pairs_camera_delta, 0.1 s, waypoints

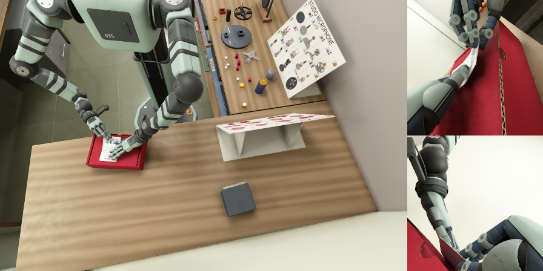R -428 7 912, 55 80 24, 34 4 -94, 0, tips 12 30 105, 19 42 105, 5 42 103, -8 37 47. L -343 64 949, -21 45 87, 87 -33 38, 26, tips 47 -87 63, 22 -121 81, 4 -131 83, -16 -122 80. Base. Camera 1754, 2 -36 -93

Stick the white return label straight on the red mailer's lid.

R: position x=+0 y=-2 z=-5 rotation rx=+0.0 ry=+0.7 rz=+0.7 grip=+5 thumb thumb_x=+1 thumb_y=-2 thumb_z=-1 index index_x=+0 index_y=+6 index_z=+0 middle middle_x=+0 middle_y=+4 middle_z=+0 ring ring_x=+0 ring_y=+0 ring_z=+0 | L: position x=+2 y=+2 z=+6 rotation rx=+1.0 ry=+1.6 rz=-0.7 grip=-15 thumb thumb_x=+0 thumb_y=+0 thumb_z=+0 index index_x=+1 index_y=+2 index_z=+2 middle middle_x=-1 middle_y=+8 middle_z=+9 ring ring_x=+0 ring_y=+1 ring_z=+1 | base forward=+0 left=+0 turn_left=+0.0
